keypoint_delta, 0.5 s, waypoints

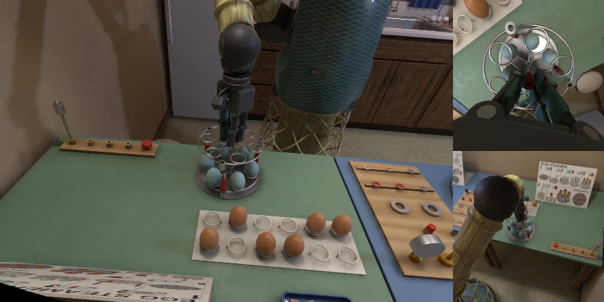R 38 397 567, 0 100 0, -64 0 77, 17. Base. Camera 541, 4 62 78, 100 -6 0

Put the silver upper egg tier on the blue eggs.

R501506500490501514509501486 B500500500
